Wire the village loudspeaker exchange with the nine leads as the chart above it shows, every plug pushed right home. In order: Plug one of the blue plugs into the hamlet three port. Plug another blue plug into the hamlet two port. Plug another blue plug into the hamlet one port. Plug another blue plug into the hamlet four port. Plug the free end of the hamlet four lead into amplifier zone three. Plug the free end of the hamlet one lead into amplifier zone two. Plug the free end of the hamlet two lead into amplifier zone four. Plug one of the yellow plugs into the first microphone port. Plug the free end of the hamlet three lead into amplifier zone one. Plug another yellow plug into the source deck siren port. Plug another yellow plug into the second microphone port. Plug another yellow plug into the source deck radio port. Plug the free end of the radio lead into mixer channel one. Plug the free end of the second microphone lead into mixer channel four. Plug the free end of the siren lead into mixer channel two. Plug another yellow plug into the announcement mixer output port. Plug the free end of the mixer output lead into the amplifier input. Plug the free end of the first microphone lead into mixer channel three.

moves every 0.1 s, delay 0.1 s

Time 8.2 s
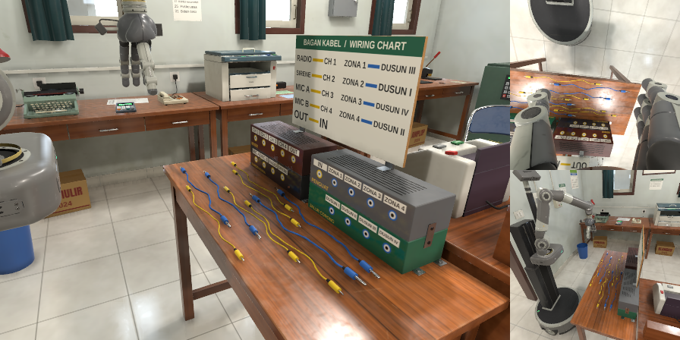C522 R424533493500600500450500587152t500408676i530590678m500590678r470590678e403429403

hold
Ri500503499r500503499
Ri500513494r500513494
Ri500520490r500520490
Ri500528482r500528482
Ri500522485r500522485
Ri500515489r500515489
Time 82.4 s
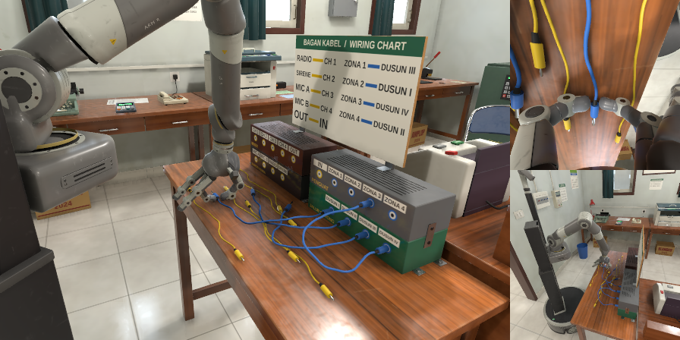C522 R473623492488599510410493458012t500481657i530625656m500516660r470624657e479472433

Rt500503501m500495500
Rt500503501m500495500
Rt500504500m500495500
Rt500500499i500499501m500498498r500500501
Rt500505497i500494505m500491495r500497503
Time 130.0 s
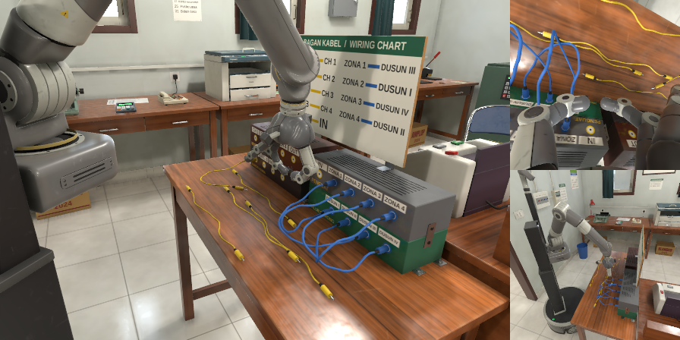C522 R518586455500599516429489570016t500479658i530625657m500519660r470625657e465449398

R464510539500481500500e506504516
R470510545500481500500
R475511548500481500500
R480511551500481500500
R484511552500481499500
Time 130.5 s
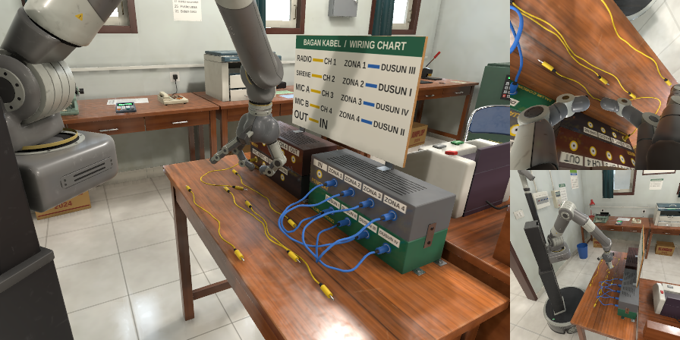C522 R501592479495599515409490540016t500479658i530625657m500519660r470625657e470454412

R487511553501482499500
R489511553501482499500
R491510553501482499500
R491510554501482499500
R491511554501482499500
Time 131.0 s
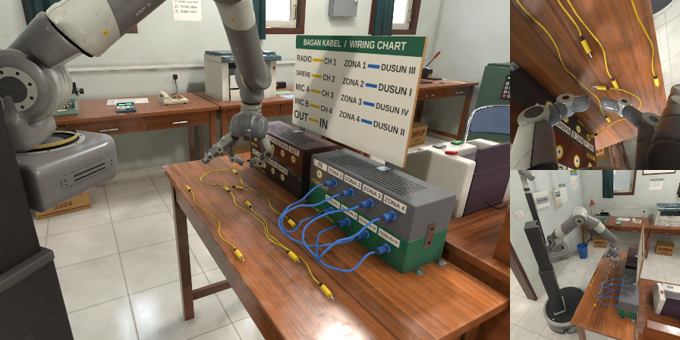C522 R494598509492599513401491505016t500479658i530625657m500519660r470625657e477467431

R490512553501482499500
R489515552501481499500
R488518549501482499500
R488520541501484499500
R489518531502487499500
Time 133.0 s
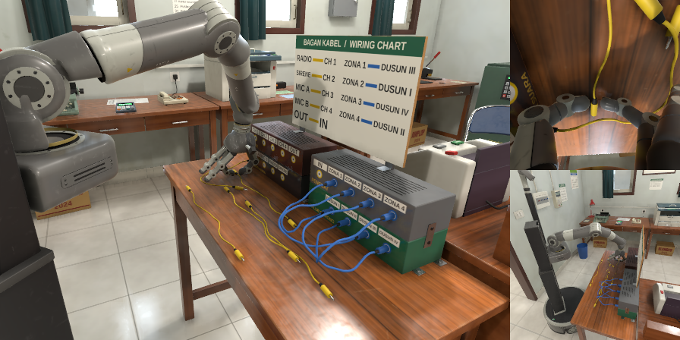C522 R485623546488599510410494457016t500479658i530625657m500519660r470625657e477498459

hold
Rt500504500m500496500
Rm500495500
Rt500504500
Rt500504500m500495500
Rm500495500
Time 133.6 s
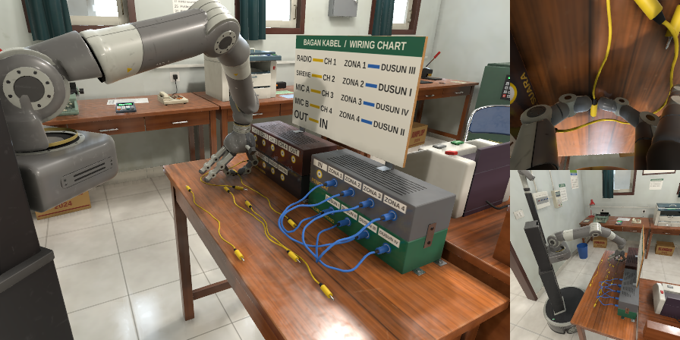C522 R485623545488599510410494457008t500483658i530625657m500515660r470625657e477498459

Rt500503500m500495500
Rt500504500m500495500
Rt500500499m500498499
Rt500502498i500497503m500495497r500498502
R500501500t500502497i500494505m500494495r500495504
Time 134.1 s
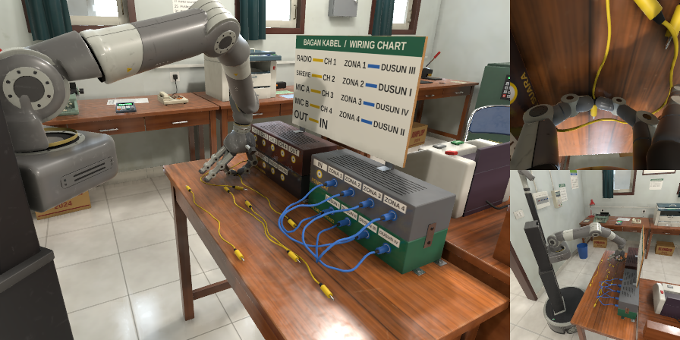C522 R485623545488599510410494457003t500485658i530625657m500511660r470624657e477498459

R500500500t500505498i500493506m500492496r500493506
R499496499t500506498i500493506m500491496r500493506
R498491498t500506497i500492506m500491495r500492506
R498489498500501500500t500506497m500490495
R497487496500502500500t500506497i500496503m500489494r500496503
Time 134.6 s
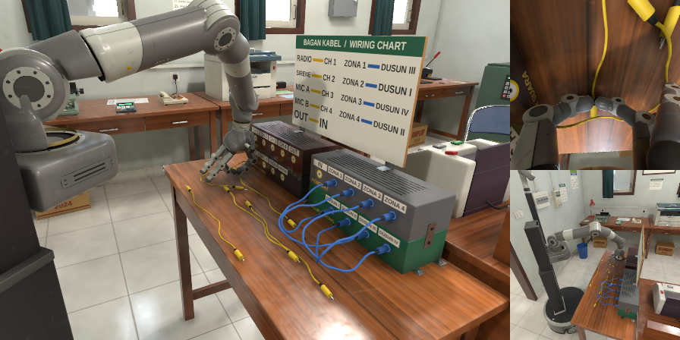C522 R485621545488599510410494457001t500486658i530615665m500510660r470615665e477497459

R493475488499504501500t500507496i500495503m500489493r500495503e500476486
R489461479499507501500i500494504m500488493r500494504e499462478
R487455471499510500500t500508495i500495503m500487492r500495503e495452472
R486456467499511500500i500494503r500494503
R487457466498512501500
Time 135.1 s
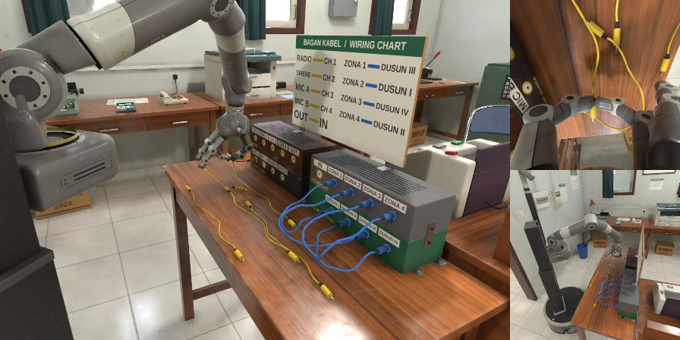C522 R479601533490599511404494471000t500486658i530606671m500510660r470606671e474474446

R489456465498512501500t500509495i500494503m500486491r500494503
R490456466498512501500i500493504r500493504
R490455466498512501500i500492504r500492504
R492454467498513502500
R493454468498513502500
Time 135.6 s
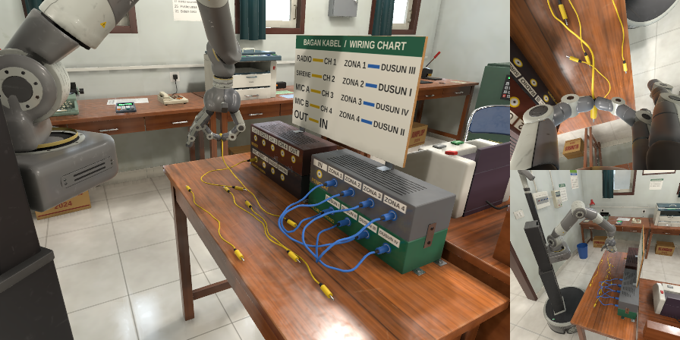C522 R473576514492599511400493495000t500486658i530596676m500510660r470596676e462450428

R494453468498513502500
R495452469498513502500
R496452470498513501500
R498452471498514501500
R502455473498516502500
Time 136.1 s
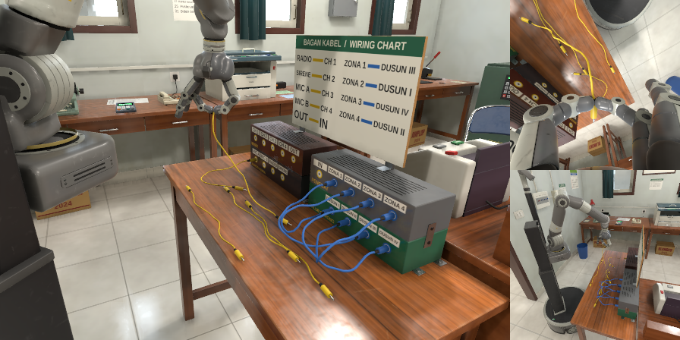C522 R471550497494599511403492521000t500486658i530595676m500510660r470595676e438432412

R508465476498519503500
R517497490498519503500
R524531505498518502500
R526548514498515502500
R523550516499513501500
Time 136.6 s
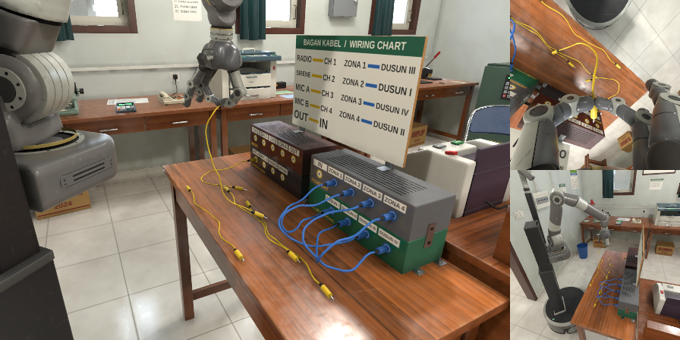C522 R479551493494599510414490551000t500486658i530595676m500510660r470595676e437432411

R520550514500513500500
R522550514500513500500
R523550513500513500500t500506497i500501499m500490495r500501499e535530521
R523550513500512500500t500504498i500505498m500494497r500505498
R522551512501512500500t500503498i500510495m500495498r500510495
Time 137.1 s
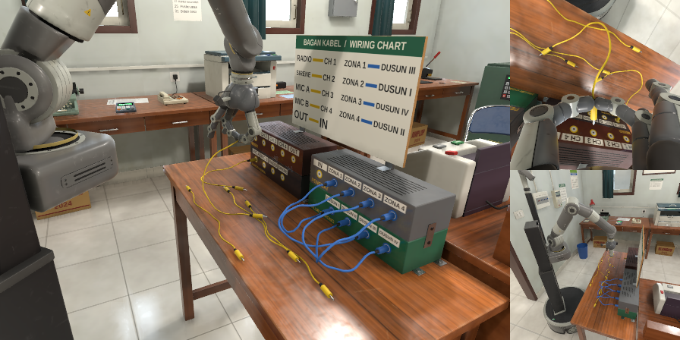C522 R491579500494599510430489570000t500486658i530596676m500509659r470596676e460447422

R522551512501513500500t500503498i500512493r500512493
R524550512501513500500i500511494r500511494
R525548512500512500500
R525542512500510499500t500504498i500503499m500493496r500503499
R524534512501508499500t500505498i500498501r500498501
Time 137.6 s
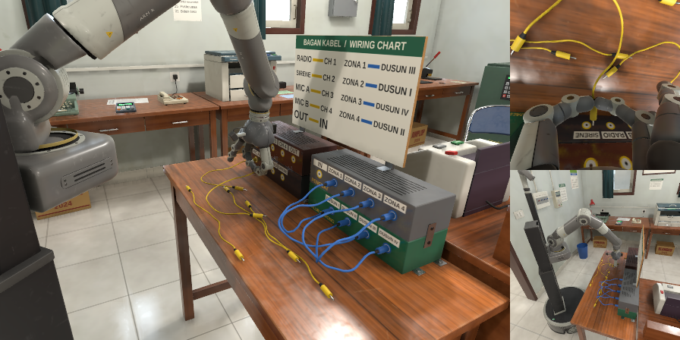C522 R505608507495599510450488586000t500486658i530611668m500509660r470611668e476470437

R519523508501505499500t500505497i500499501m500492495r500499500
R513514506501503499500t500506497i500499500m500491495r500499500
R508507504i500498501m500490495r500497502
Rt500507496i500498501m500489494r500495503
R501500500i500495503m500488493r500494504
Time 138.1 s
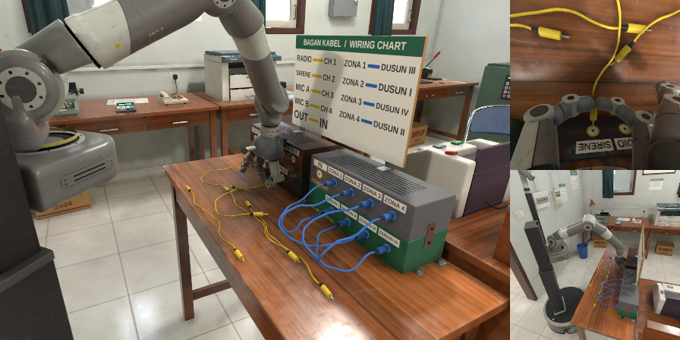C522 R511616510496599511455488588000t500487658i530608670m500509660r470607670e480478441

hold
Rt500508495i500494503m500487492r500495502
hold
R501500501t500509495i500495503m500486491r500496502
R505502503500499500500i500494503r500496502
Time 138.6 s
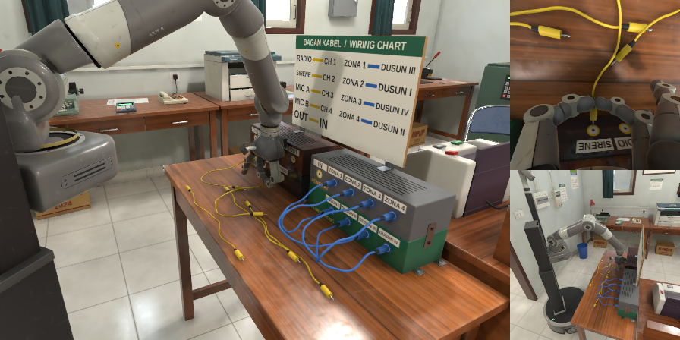C522 R511616510496599512455488588000t500487658i530601673m500509660r470600674e479478440

R509504505
R508502504500499500500r500496502
R505500503
R503498502
R503499502i500498501
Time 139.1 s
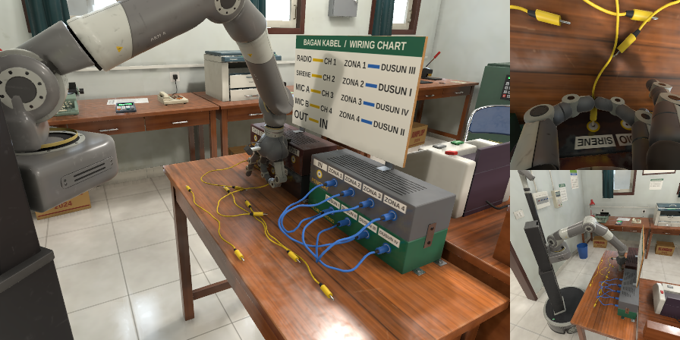C522 R515617512496599511453488588000t500487658i530596676m500509660r470595676e481481441

R503497502501499499500
R503495501501498499500
R504493502501496498500
R505492503502495496500
R506493504503495495500
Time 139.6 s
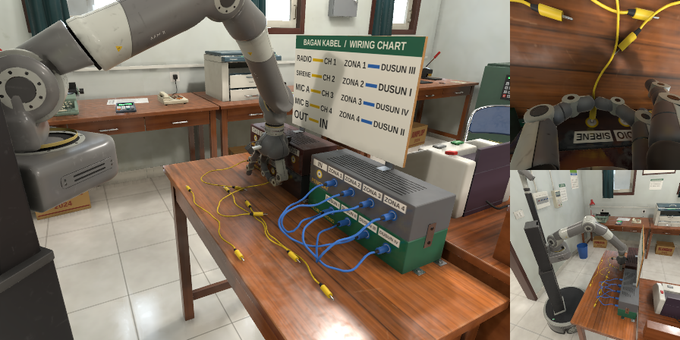C522 R516615513498599513448488585000t500487658i530595676m500509660r470595676e480480441

R506496503503496495500
R508497504
R509496505
R510496506501500498500
R509497505
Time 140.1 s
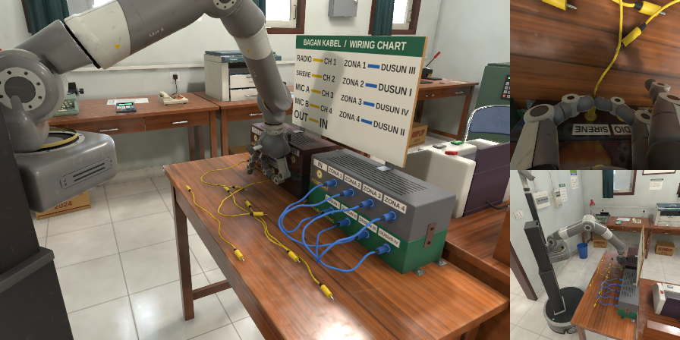C522 R517614514501599515446488583000t500486659i530595676m500509660r470595676e480479440

R509496505
hold
R505497503
R502498501
R501498501
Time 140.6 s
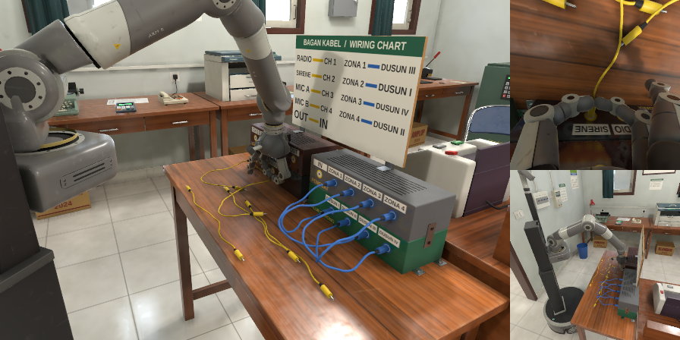C522 R517614514502599516446488583000t500486659i530595676m500509660r470595676e480479441

hold
hold
Rt500509494i500503498m500487492r500502499
Rt500502497i500514492m500496496r500514493
Rt500496498i500524485m500506499r500517491
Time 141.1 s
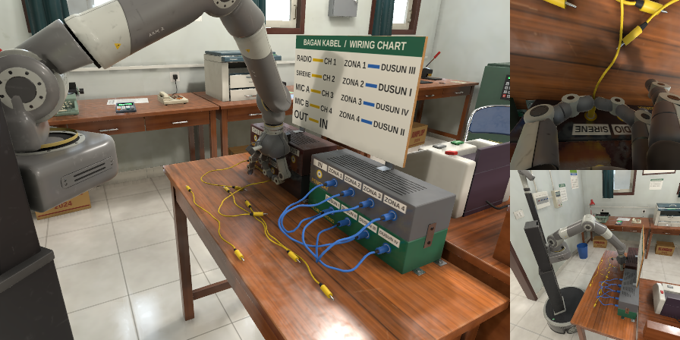C522 R517614514502599516445488583000t500486659i530598675m500509660r470598675e480478441

Rt500493499m500510500r500521487
Rt500493499i500515490m500512501r500515489
Rt500494500i500509493m500507501r500512491
Rt500496500i500507495r500508493
R500500499t500499500
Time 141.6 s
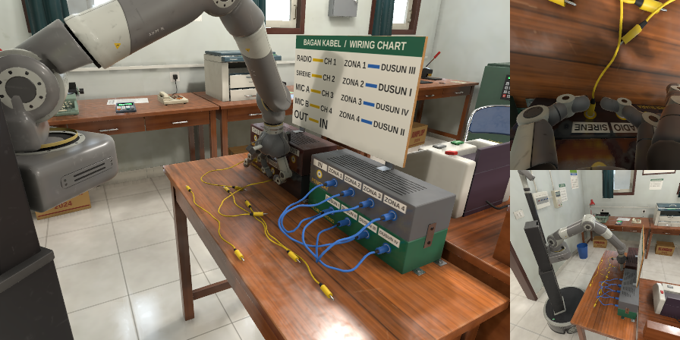C522 R518614514503599516445488583017t500478658i530622659m500519660r470622660e479478441

R498496498500499500500t500501500m500499500
R494490496500498500500
R487483491500493500500
R480478484500485500500
R479480479500477499500
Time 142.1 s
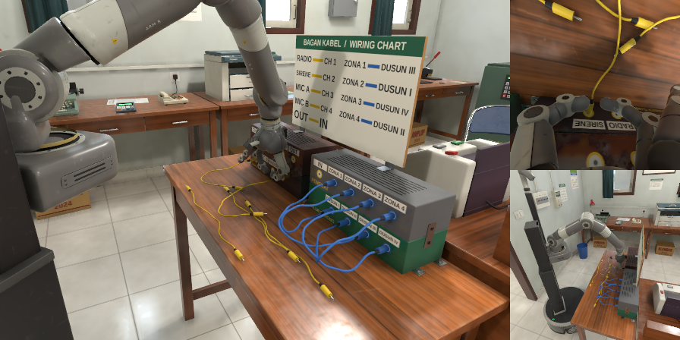C522 R512607510502599517435488575016t500479657i530625657m500518660r470624657e477471435

R483489475499473499500
R487496474499472500500
R489499473499471500500
R490501472500471499500
R490503472500471499500
